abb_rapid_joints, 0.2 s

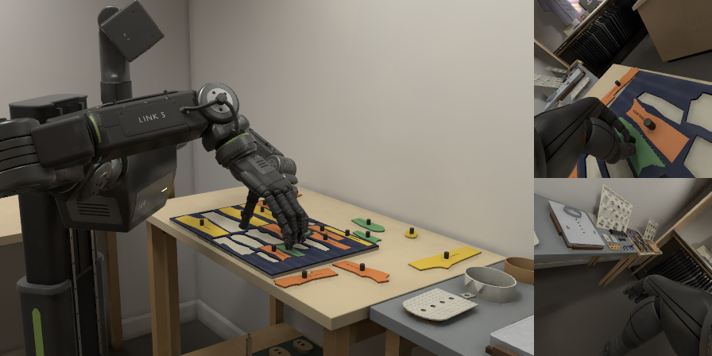R joints 148 74 -128 125 79 -80 65, 457 -321 1122, 0 0 -100, 96 -29 0, 81, tips 13 -10 103, 18 89 104, 3 90 105, -11 90 102, -24 88 86. L joints 100 92 -126 127 93 -35 -28, 363 282 877, -1 -2 -100, -58 82 -1, 5, tips 12 -26 105, 13 -50 106, 5 -37 60, -9 -33 54, -18 -33 49. Torso joints 713. Base. Camera 667 -1226 1432, -23 94 -24, 97 23 0
T_ROB_R: MoveAbsJ [147.6,73.6,-128.2,124.7,78.7,-80.2,65.3], vmax, fine, tool0;
T_ROB_R: g_MoveTo 80.6;
T_ROB_R: Set_thumb [12.6,-10.4,103.3];
T_ROB_R: Set_index [17.7,89.0,104.3];
T_ROB_R: Set_middle [3.3,89.6,105.3];
T_ROB_R: Set_ring [-10.5,89.9,102.2];
T_ROB_R: Set_little [-23.7,87.9,85.8];
T_ROB_L: MoveAbsJ [100.3,91.9,-125.6,127.2,92.7,-35.4,-28.3], vmax, fine, tool0;
T_ROB_L: g_MoveTo 5.0;
T_ROB_L: Set_thumb [12.3,-25.9,104.9];
T_ROB_L: Set_index [13.1,-50.1,106.3];
T_ROB_L: Set_middle [5.1,-36.8,60.2];
T_ROB_L: Set_ring [-8.7,-33.4,54.2];
T_ROB_L: Set_little [-18.4,-33.2,48.8];
Set_torso [713.0];
Set_base [0.0,0.0,0.0];

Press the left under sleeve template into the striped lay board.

T_ROB_R: Set_thumb [12.5,-10.3,103.3];
T_ROB_L: MoveAbsJ [101.8,93.2,-123.2,127.7,93.2,-38.5,-25.8], vmax, fine, tool0;
T_ROB_L: g_MoveTo 10.4;
T_ROB_L: Set_thumb [12.3,-20.4,104.9];
T_ROB_L: Set_index [12.1,-56.1,105.8];
T_ROB_L: Set_middle [5.1,-36.8,60.1];
T_ROB_L: Set_ring [-8.0,-33.9,54.8];
T_ROB_L: Set_little [-18.2,-33.2,48.7];
